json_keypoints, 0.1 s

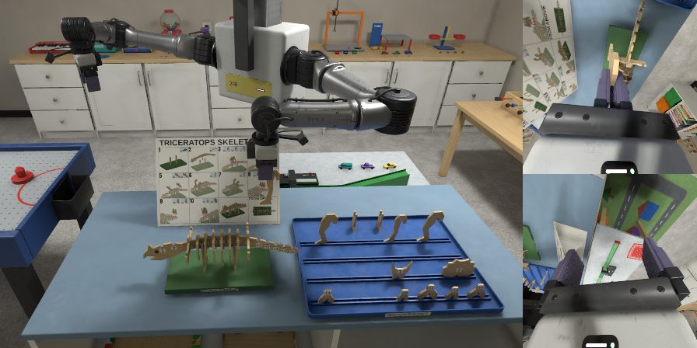R 463 -388 420, 0 0 -100, -40 -91 0, 94. L 444 316 297, -1 0 -100, 79 61 -1, 6. Base. Camera 1126 765 813, -70 -47 -53, -56 83 0
{"right": {"points": [462.6, -388.2, 539.9, 485.8, -335.9, 420.0, 439.7, -440.1, 419.8]}, "left": {"points": [445.3, 315.8, 416.7, 454.3, 323.6, 296.6, 434.1, 308.1, 296.8]}, "base": [0.0, 0.0, 0.000]}

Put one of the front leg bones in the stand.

{"right": {"points": [462.6, -388.3, 539.7, 485.9, -335.9, 419.9, 439.7, -440.2, 419.5]}, "left": {"points": [480.2, 276.3, 424.7, 487.5, 282.2, 304.6, 471.6, 270.0, 304.7]}, "base": [0.0, -0.1, 0.000]}
